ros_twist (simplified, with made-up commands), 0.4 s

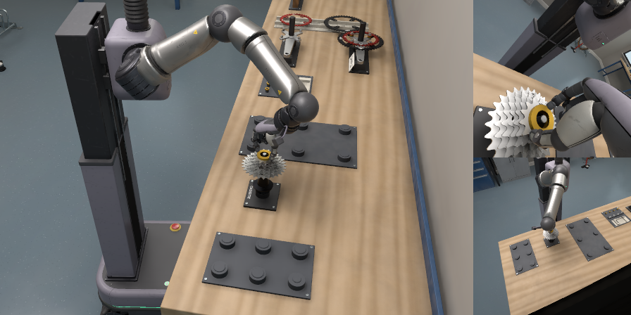R 405 -312 148, -1 1 -100, -73 68 1, 23, tips 13 14 105, 13 61 106, 5 38 53, -8 37 47. Base. Camera 341 -1313 916, -1 79 -62, 100 1 0

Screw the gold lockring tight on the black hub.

twist: {linear: {x: 0.006, y: -0.001, z: 0.022}, angular: {x: -0.01, y: -0.01, z: -0.22}}
gripper: {position: 0.026}
thumb: {thumb_x: -0.006, thumb_y: -0.029, thumb_z: 0.003}
index: {index_x: -0.002, index_y: 0.030, index_z: 0.003}
middle: {middle_x: 0.000, middle_y: 0.000, middle_z: 0.000}
ring: {ring_x: 0.000, ring_y: 0.000, ring_z: 0.000}
cmd_vel: {linear: {x: 0.000, y: 0.000}, angular: {z: 0.000}}
